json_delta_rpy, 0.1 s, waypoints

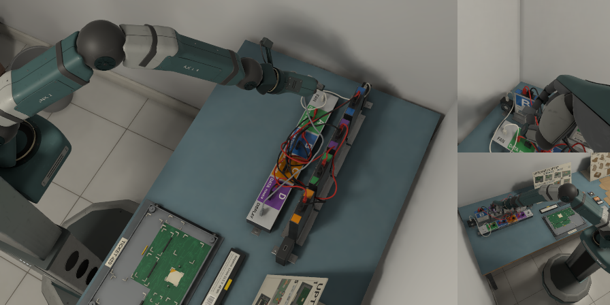R 555 -575 242, 57 1 -82, 1 -100 0, 5, tips 19 32 107, 18 59 108, 6 45 62. Base. Camera -217 -797 1431, 38 25 -89, 42 -90 -7

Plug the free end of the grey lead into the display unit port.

{"arm": {"position": {"x": 2.8, "y": -91.1, "z": 3.7}, "rotation": {"roll": -0.2, "pitch": 3.1, "yaw": -1.0}, "grip": 0.00, "thumb": {"thumb_x": 0.0, "thumb_y": 10.5, "thumb_z": -5.0}, "index": {"index_x": 2.2, "index_y": -10.5, "index_z": -6.0}, "middle": {"middle_x": 0.0, "middle_y": -0.8, "middle_z": 0.4}}, "base": {"forward": 0.1, "left": 0.0, "turn_left": 0.0}}
